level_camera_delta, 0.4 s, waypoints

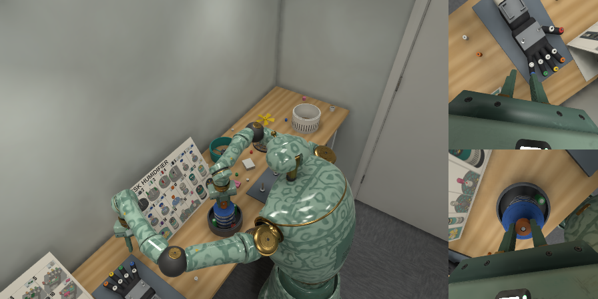R -67 1111 817, 0 100 1, 98 0 19, 29. L -401 1086 607, 2 94 -34, -100 -1 -8, 28. Base. Camera 1251, -4 69 72, 100 6 0

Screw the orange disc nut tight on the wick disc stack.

R499501500500497500472 L500500500 B500500500
